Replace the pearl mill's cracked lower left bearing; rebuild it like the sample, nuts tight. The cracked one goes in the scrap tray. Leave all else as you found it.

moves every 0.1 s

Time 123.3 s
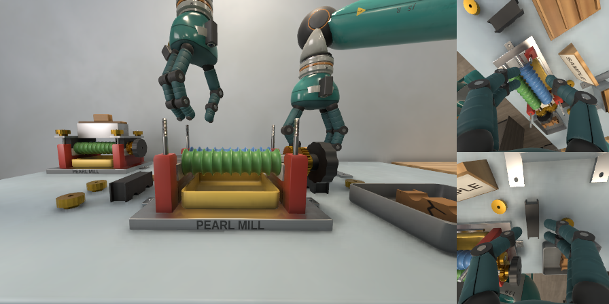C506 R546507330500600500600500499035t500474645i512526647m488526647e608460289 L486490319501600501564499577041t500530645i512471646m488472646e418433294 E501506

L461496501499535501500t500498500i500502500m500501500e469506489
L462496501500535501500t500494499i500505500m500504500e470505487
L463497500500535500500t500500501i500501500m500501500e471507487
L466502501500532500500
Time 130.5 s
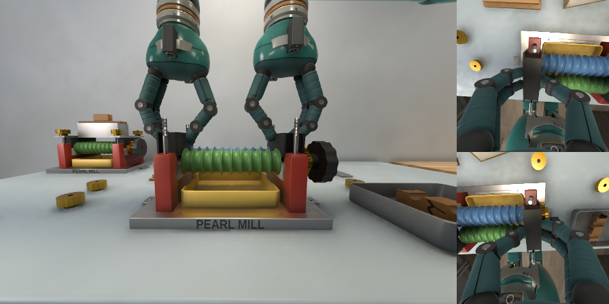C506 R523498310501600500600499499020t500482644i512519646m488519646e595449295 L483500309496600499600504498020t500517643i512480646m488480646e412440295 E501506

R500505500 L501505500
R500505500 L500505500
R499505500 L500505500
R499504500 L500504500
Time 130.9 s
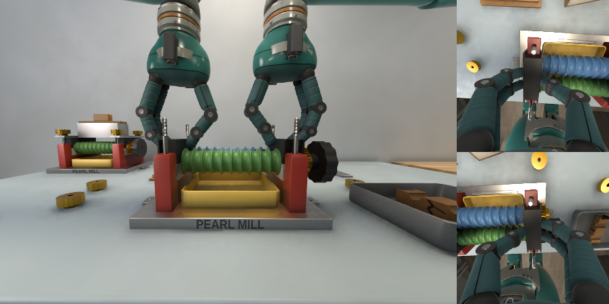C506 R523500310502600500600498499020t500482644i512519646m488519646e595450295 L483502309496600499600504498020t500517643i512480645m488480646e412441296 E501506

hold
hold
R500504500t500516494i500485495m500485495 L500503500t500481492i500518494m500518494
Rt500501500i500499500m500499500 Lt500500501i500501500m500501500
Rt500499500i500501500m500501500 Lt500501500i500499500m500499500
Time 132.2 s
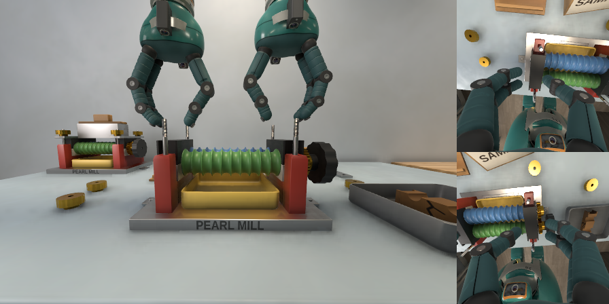C506 R524488312501600500600499493039t500472645i512528647m488528646e594446294 L480492310497600499600503503033t500525644i512475646m488475646e410437293 E501506

R514486522500518500500t500497500i500501500m500501500 L466508511500488500500t500503501i500499500m500499500
R520499529500525500500 L459519513500485499500
R523508534500530500500t500497500i500503500m500502500e509502496 L456523513500484499500
R526514537500532500500m500502500e509505497 L455525513501484499500
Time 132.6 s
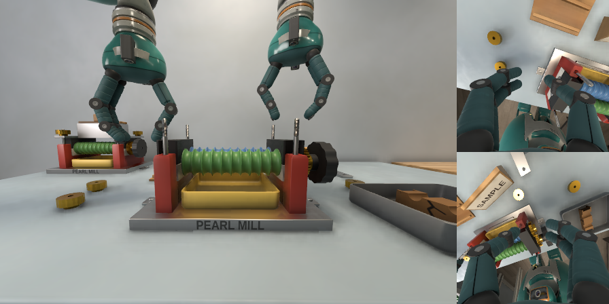C506 R533488325501600499589499455043t500469645i512529647m488529646e597445292 L462500316498600499597502525036t500527645i512474646m488474646e397442287 E501506

R526514538500532500500t500497500i500503500m500503500e507506498 L456525513501484499500
R527515539500534500500 L455525513501484500500
R525515538500533499500t500497500i500503500m500504500 L458523513500485500500
R525515537501533499500m500503500 L467518510500488500500e484506485
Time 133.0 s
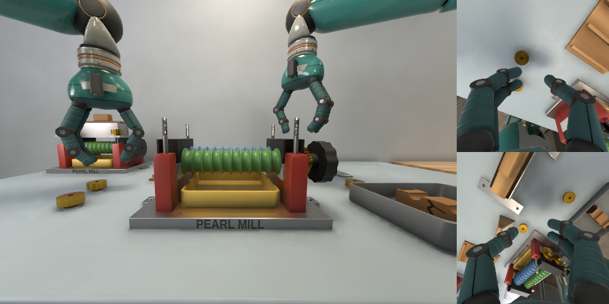C506 R545494341500600499557499418048t500467645i512532647m488532646e599448292 L444510321499600499589501546036t500527645i512474646m488474646e385447279 E501506

R526515538501533500500t500497500i500504500m500503500 L476513507501492500500e490502489
R527515538501533500500m500502500 L486507504501495500500
R525515536500531500500t500497500i500503500m500503500 L493504502500497500500
R519512529500525499500m500502500 L497502501
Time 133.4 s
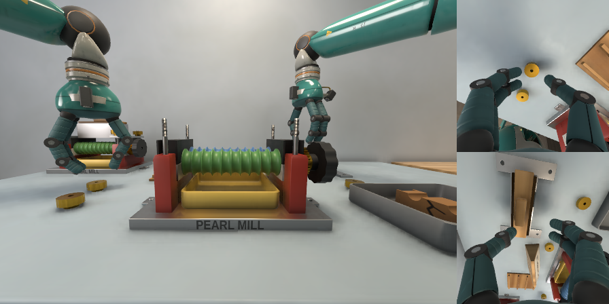C506 R556501357499600499513499401054t500464645i512535647m488535646e596452295 L438513323500600500585500552036t500527645i512474646m488474646e382448275 E501506

R514508521501518499500
R508504512501511500500 L500500500
R505502506501506500500
hold
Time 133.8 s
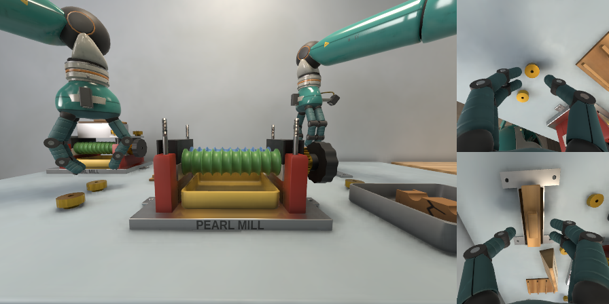C506 R560503362500600500498500400056t500463645i512536647m488536646e593453296 L438513323500600500585501552036t500527645i512474646m488474646e382448275 E501506

R500500501
hold
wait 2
R500508500
R500516500
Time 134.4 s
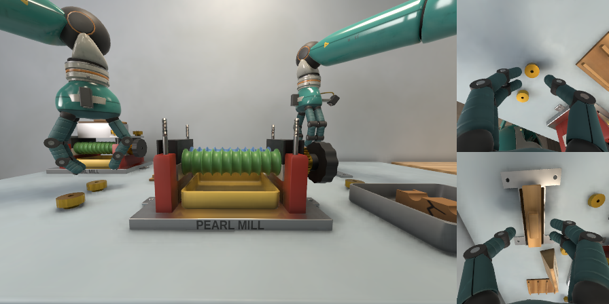C506 R559504362500600500498500400056t500463645i512536647m488536646e594454296 L438513323500600500585501552036t500527645i512474646m488474646e382448275 E501506

R501522500
R501522500
R500520500
R500518499
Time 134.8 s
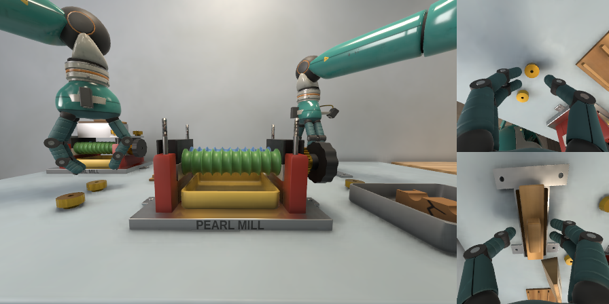C506 R560513362500600500498500400056t500463645i512536647m488536646e595458297 L438513323500600500585501552036t500527645i512474646m488474646e382448275 E501506

R499513499t500507500i500495500m500495500
R500507500t500502500i500498500m500498500
Rt500509499i500493499m500493499
Rt500499500i500500501m500500501
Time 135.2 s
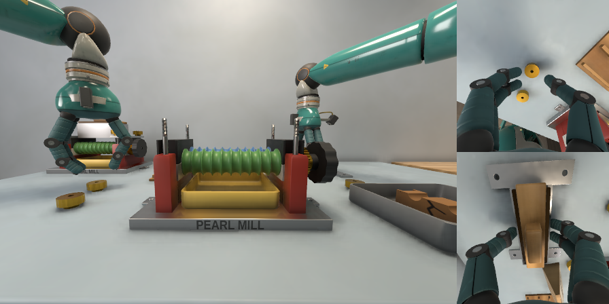C506 R560516362500600500498500400049t500467645i512533646m488533646e595460297 L438513323500600500585501552036t500527645i512474646m488474646e382448275 E501506

Rt500503500i500496500m500497500
Rt500506499i500494499m500495499
Rt500525493i500481495m500481495
Rt500538482i500469489m500469489
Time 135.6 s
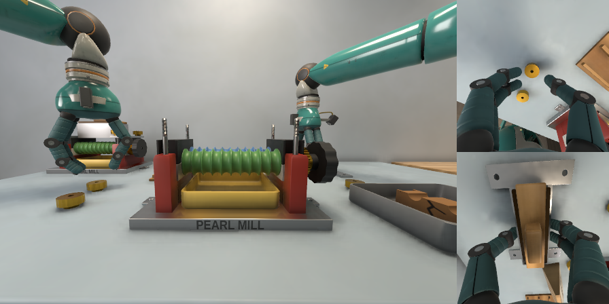C506 R560516362500600500498500400042t500472645i512531646m488531646e595460297 L438513323500600500585501552036t500527645i512474646m488474646e382448275 E501506

Rt500541479i500465487m500466488
Ri500465487m500465487
Rt500538481i500466488m500466488
Rt500537482i500467488m500467489
R500498500t500536483i500468489m500468489
R500490500i500469489m500469489
R500478500t500535484m500470490
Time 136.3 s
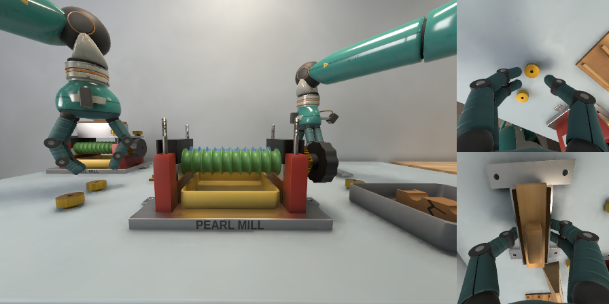C506 R560514362500600500498500400041t500472644i512530646m488530646e595459296 L438513323500600500585501552036t500527645i512474646m488474646e382448275 E501506

R499463500
R499453499
R495450496500499500500i500470490
R491455491t500534484
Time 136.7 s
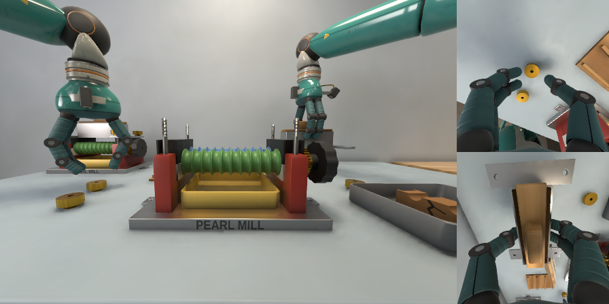C506 R558496361500600500499500400041t500472644i512530646m488530646e593452296 L438513323500600500585501552036t500527645i512474646m488474646e382448275 E501506

R484462486t500534485
R478469480m500471490
R471477473e500483494
R467484468
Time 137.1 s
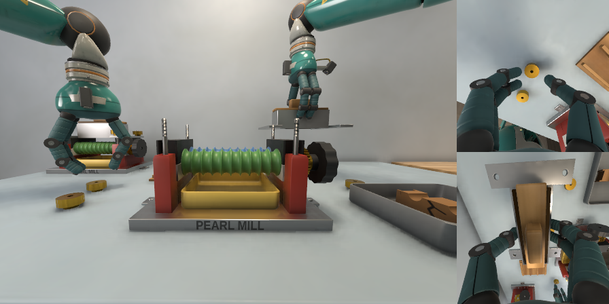C506 R548484351500600500499500400041t500472644i512530646m488530646e592444294 L438514323500600500585501552036t500527645i512474646m488474646e382448275 E501506

R463488465
R461490463500500500500
R460491462
R460491463
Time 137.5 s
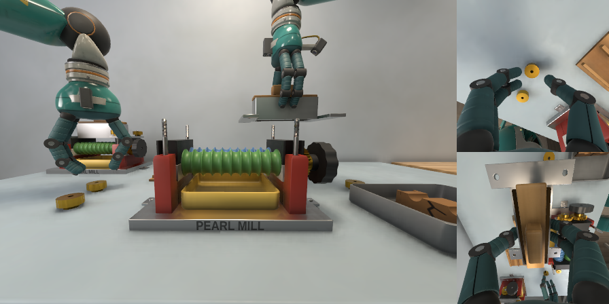C506 R531481336500600501499501400041t500472644i512530646m488530646e591440293 L438514323500600500585501552036t500527645i512474646m488474646e382448275 E501506

R460491463
R460490463500500500500
R461491463
R461491464
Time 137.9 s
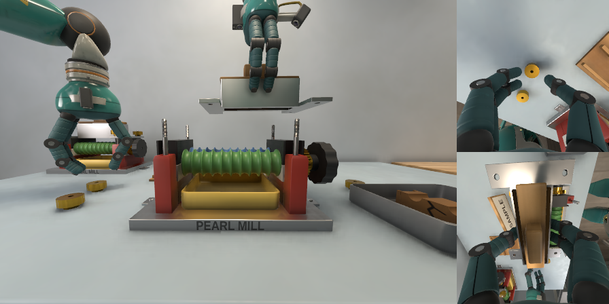C506 R514478320500600501499501400041t500472644i512530646m488530646e583436294 L438514323500600500585501552036t500527645i512474646m488474646e382448275 E501506

R464496466
R470501471
R483509484
R494514495 L500500500
